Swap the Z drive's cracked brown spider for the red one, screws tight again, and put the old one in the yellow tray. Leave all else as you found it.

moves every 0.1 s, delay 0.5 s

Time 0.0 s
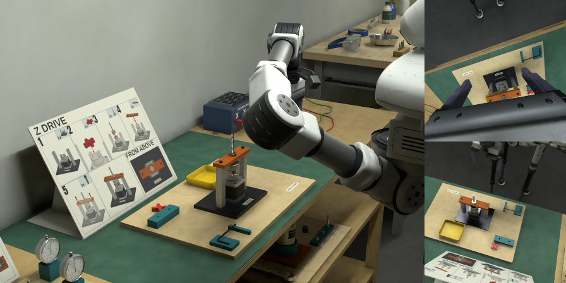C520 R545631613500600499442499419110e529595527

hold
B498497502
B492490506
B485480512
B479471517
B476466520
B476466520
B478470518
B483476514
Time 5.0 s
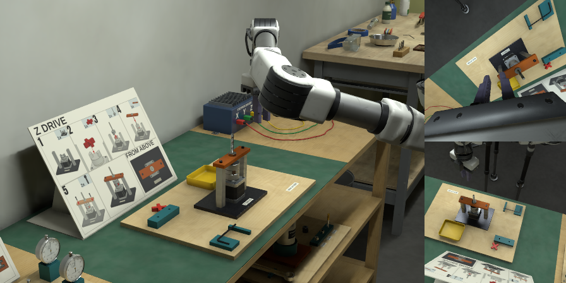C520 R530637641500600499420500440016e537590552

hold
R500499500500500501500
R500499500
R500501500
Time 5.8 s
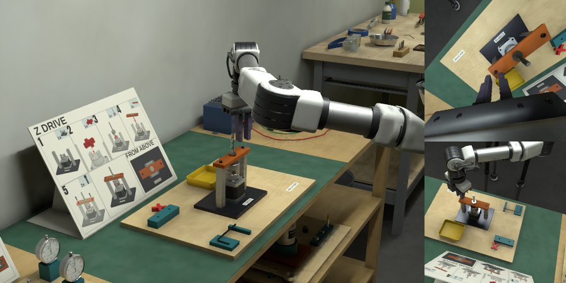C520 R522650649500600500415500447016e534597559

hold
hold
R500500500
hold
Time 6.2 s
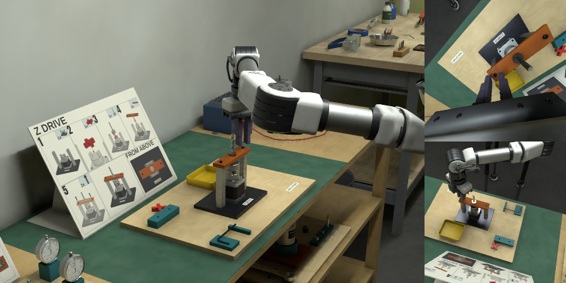C520 R522654648500600500415500447016e534599558

hold
R500500500500496500500
R500500500500475500500
R500500500500453499500
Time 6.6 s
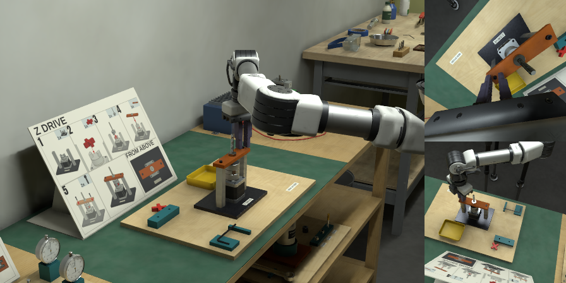C520 R522655648500600500415500447007e534599558

R500500500500443499500
R500500500500441499500
R500500500501440500500
R500500500501440500500
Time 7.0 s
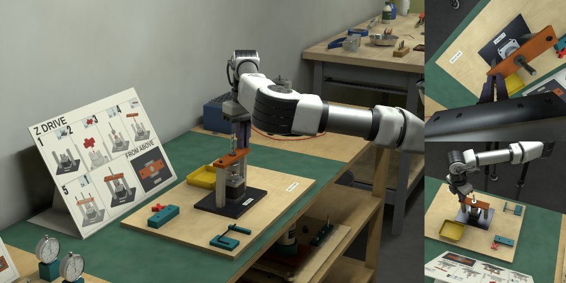C520 R522655648500600500424500435007e534599558

R500500500500440499500
R500500500500440499500
R500500500500440500500
R500500500501440500500
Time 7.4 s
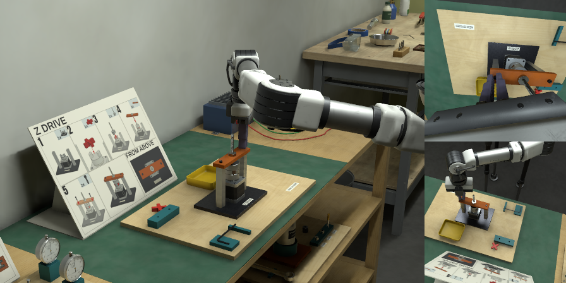C520 R522655648500600500500500400007e535595558

R500501500501440500500
R500501500500440500500
R500501500500440499500
R500501500500440499500
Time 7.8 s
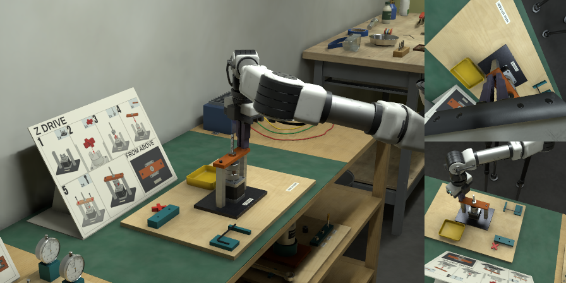C520 R522655648500600499578500437007e536591559

R500501500500440499500e501496500
R500501500500441500500e500500499
R500501500500441500500
R500501500500440499500e499503500
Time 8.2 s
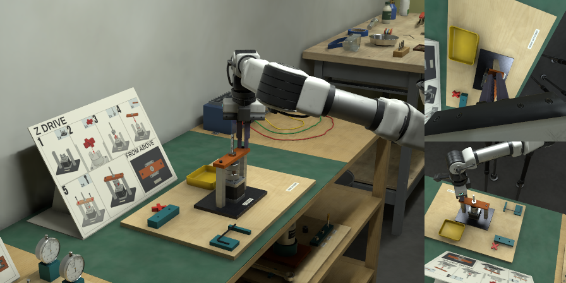C520 R522655648500600500598500521007e537586559

R500501500500440499500
R500501500501440499500e501497500
R500501500501440500500e499503498
R500501500500440500500
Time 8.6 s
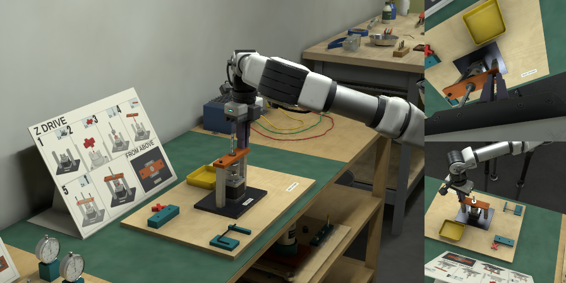C520 R522655648499600500547500588007e538584560

R500501500500440499500e502495501
R500501500500444499510
R500501500500465500509
R500501500500487500500
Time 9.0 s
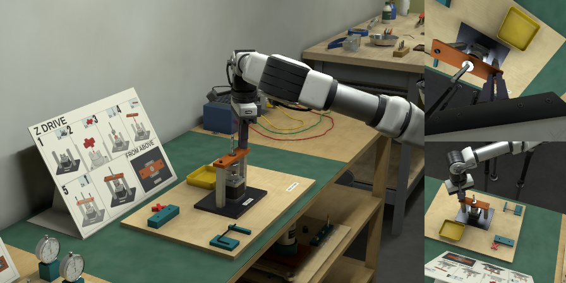C520 R522655648500600500461500592007e538585559

hold
hold
R500500500
R500499500500504500500
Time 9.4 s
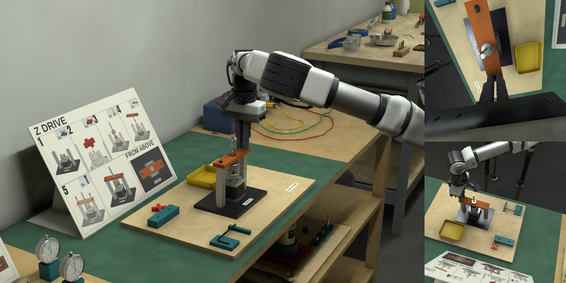C520 R522655648500600500409500541007e539581560

R500499500500525500500
R500500500500548501500
R500501500500558501500
R500500500500560501500
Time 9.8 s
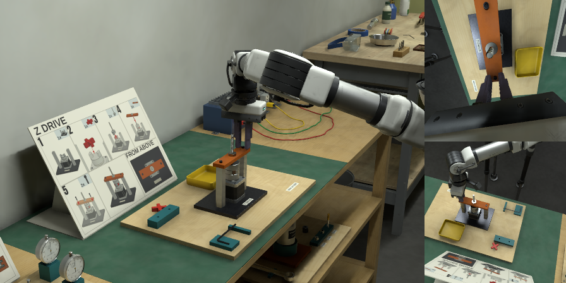C520 R522655648500600500408500540016e539582560

R500500500499561500500
R500500500500561500500
R500500500500561501500
R500500500500561501500
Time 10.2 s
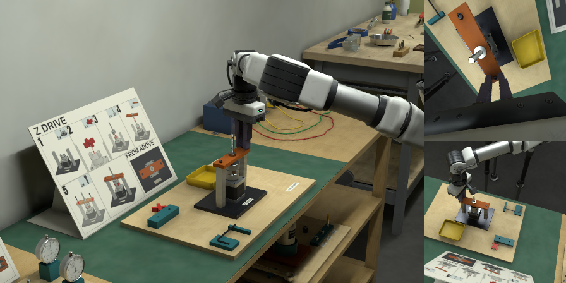C520 R522655648500600500445500583016e537585559

R500500500500561501500
R500500500500560500500
R500500500500560500500
R500500500500561501500
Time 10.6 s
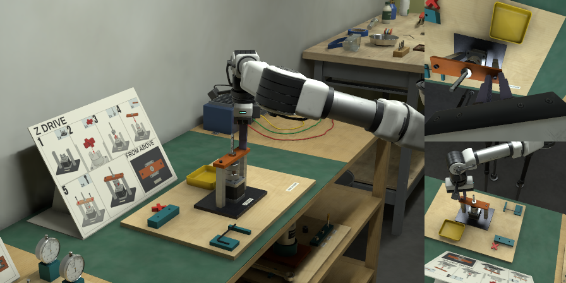C520 R522655648500600500541500591016e536590558

R500500500500561501500
R500500500499561501500
R499500500500560501500
R500500500500560500500
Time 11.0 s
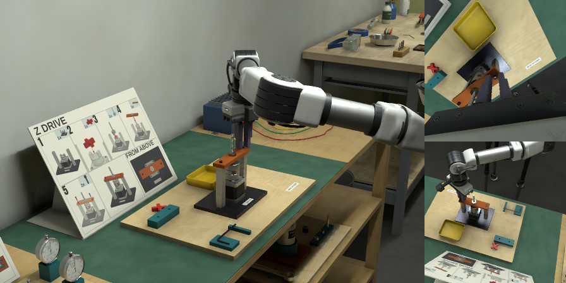C520 R522655648500600500593500536016e535595558

R500500500499561500500
R500500500500561501500
R500500500500561501500
R500500500500561501500
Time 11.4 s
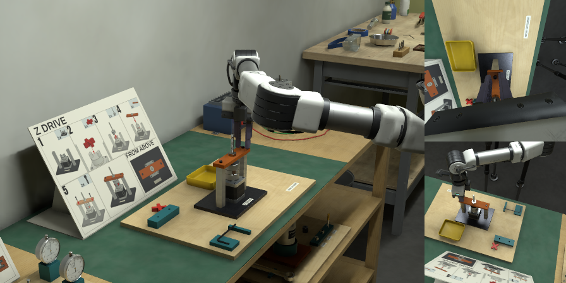C520 R522655648500600500586500449016e534598558

R500500500499560501500
R500500500499560501500
R500500500500561500500
R500500500500557500500
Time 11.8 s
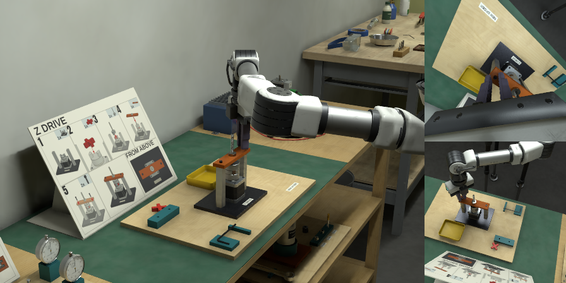C520 R522655647500600500514500401016e534601558

R500500500500536501500
hold
R500500500500502500500
hold
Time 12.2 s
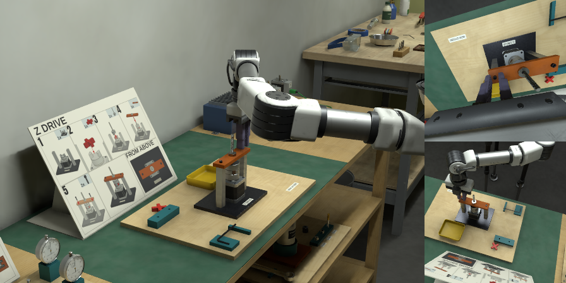C520 R522655648500600500431500427016e533603558

hold
R500500500500500500484
hold
hold
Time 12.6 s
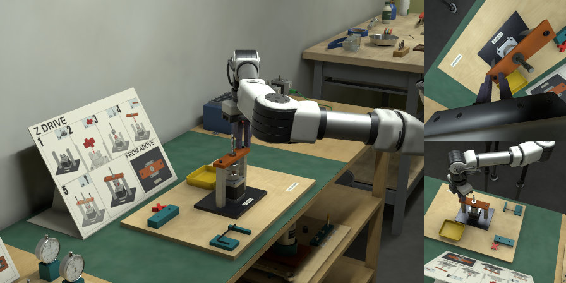C520 R522655647500600500412500453016e533604558

hold
hold
hold
R500500500500495500500
R500501500500475500500
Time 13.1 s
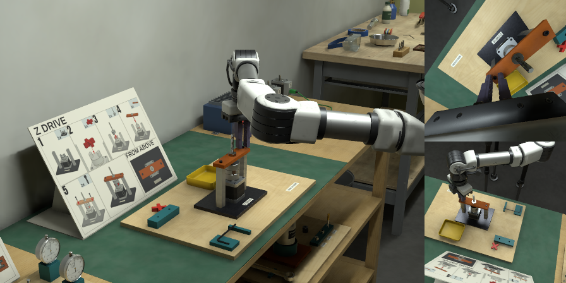C520 R522655648500600500412500453007e533604558

R500501500500453499500e500499501
R500501500500442499500
R500501500500440499500
R500501500500439499500
R500501500500439499500
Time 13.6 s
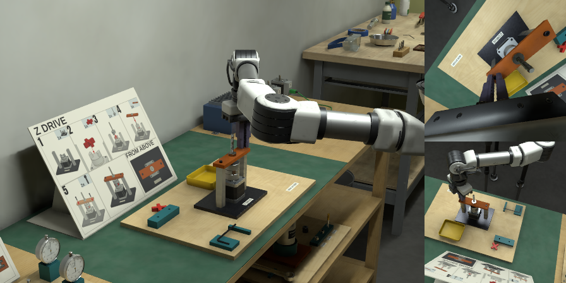C520 R522655648500600500415500447007e533603558

R500501500500440499500
R500501500500440500500
R500501499500439500500e500497500
R500501499500439500500
